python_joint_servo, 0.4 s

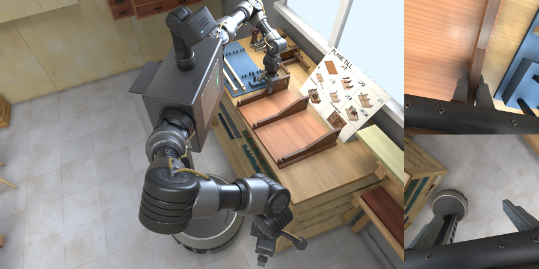R joints -28 133 17 121 -54 22 145, 419 -437 340, 0 0 -100, 0 -100 0, 110. L joints 68 81 -106 115 -55 -19 -21, 301 506 58, 1 0 -100, -65 76 0, 14. Torso joints 890. Base. Camera 394 -713 1216, -25 56 -79, 95 30 -9
right.servo_j([-0.496, 2.322, 0.292, 2.109, -0.949, 0.386, 2.536])
right.gripper.move(0.110)
left.servo_j([1.183, 1.416, -1.857, 2.008, -0.962, -0.326, -0.362])
left.gripper.move(0.014)
torso.move(0.890)
base.move(0.000, 0.000, 0.000)

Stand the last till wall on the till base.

right.servo_j([-0.493, 2.319, 0.290, 2.111, -0.950, 0.385, 2.534])
left.servo_j([1.161, 1.431, -1.864, 2.070, -0.954, -0.362, -0.275])
left.gripper.move(0.000)
